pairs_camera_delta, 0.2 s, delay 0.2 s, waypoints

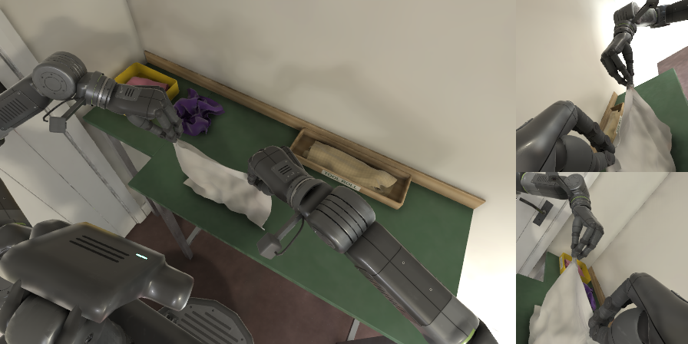R -6 12 594, -29 16 95, -50 -87 -1, 0, tips 15 38 125, 23 45 124, 7 48 126, -10 43 56, -22 42 51. L -183 -79 643, 41 51 76, -91 15 39, 0, tips 16 -39 125, 23 -47 124, 9 -52 127, -10 -43 56, -22 -42 51. Base. Camera 775, 4 -52 -85

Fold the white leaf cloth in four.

R: position x=+16 y=-7 z=+45 rotation rx=+1.2 ry=-0.4 rz=+0.9 grip=+1 thumb thumb_x=+1 thumb_y=+16 thumb_z=-5 index index_x=-1 index_y=-4 index_z=-2 middle middle_x=-2 middle_y=-8 middle_z=-4 ring ring_x=+0 ring_y=+0 ring_z=+0 little little_x=+1 little_y=-1 little_z=+0 | L: position x=+15 y=-7 z=+45 rotation rx=-0.1 ry=+1.0 rz=-1.3 grip=+1 thumb thumb_x=+1 thumb_y=-21 thumb_z=-8 index index_x=-1 index_y=+4 index_z=-2 middle middle_x=-3 middle_y=+13 middle_z=-7 ring ring_x=+0 ring_y=+0 ring_z=+0 little little_x=+1 little_y=+1 little_z=+1 | base forward=+0 left=+0 turn_left=+0.0
